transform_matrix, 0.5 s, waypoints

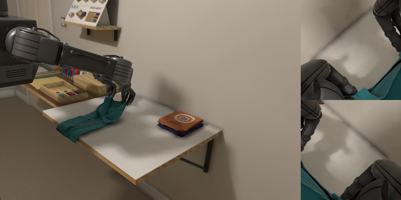R 610 -60 872, -14 13 -98, 98 17 -11, 0, tips 13 31 105, 18 42 105, 4 43 106, -11 38 102, -23 40 92. L 604 58 870, -14 -13 -98, -98 18 11, 0, tips 10 -35 104, 18 -43 106, 2 -47 104, -11 -39 102, -24 -40 92. Base. Camera -248 -1037 1385, 69 63 -35, 69 -72 7
right matrix: -0.155 0.978 -0.138 0.610 0.976 0.174 0.134 -0.060 0.155 -0.113 -0.981 0.872; gripper: 0.000; thumb: 0.013 0.031 0.105; index: 0.018 0.042 0.105; middle: 0.004 0.043 0.106; ring: -0.011 0.038 0.102; little: -0.023 0.040 0.092
left matrix: -0.161 -0.978 -0.136 0.604 -0.975 0.179 -0.134 0.058 0.155 0.111 -0.982 0.870; gripper: 0.000; thumb: 0.010 -0.035 0.104; index: 0.018 -0.043 0.106; middle: 0.002 -0.047 0.104; ring: -0.011 -0.039 0.102; little: -0.024 -0.040 0.092
base: 0.000 0.000 0.000

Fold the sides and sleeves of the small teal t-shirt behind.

right matrix: -0.128 0.977 -0.169 0.647 0.979 0.152 0.135 -0.060 0.158 -0.148 -0.976 0.830; thumb: 0.019 0.073 0.078; index: 0.015 0.018 0.092; middle: 0.004 0.030 0.099
left matrix: -0.141 -0.975 -0.173 0.642 -0.979 0.164 -0.123 0.058 0.149 0.152 -0.977 0.830; thumb: 0.019 -0.073 0.078; index: 0.015 -0.018 0.092; middle: 0.004 -0.038 0.100
